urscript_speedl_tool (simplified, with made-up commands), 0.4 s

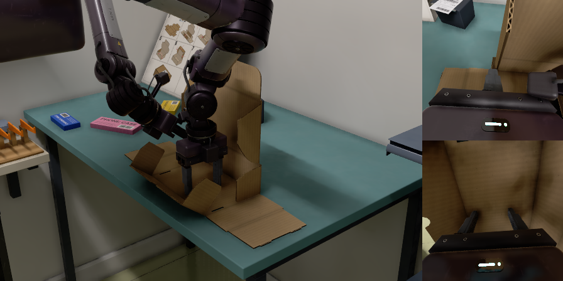R -31 620 1161, 0 100 0, 83 0 56, 69. L -72 550 1295, 62 65 44, 58 0 -82, 0. Base. Camera 635, -1 40 92, 100 2 0

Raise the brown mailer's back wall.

right: speedl(in_tool([-0.002, -0.003, -0.102, 0.00, 0.00, 0.00]), a=5)
right: rq_move(139)
left: speedl(in_tool([-0.014, -0.001, -0.002, 0.00, 0.00, 0.00]), a=5)
left: rq_move(252)
set_base([0.000, 0.000, 0.000])
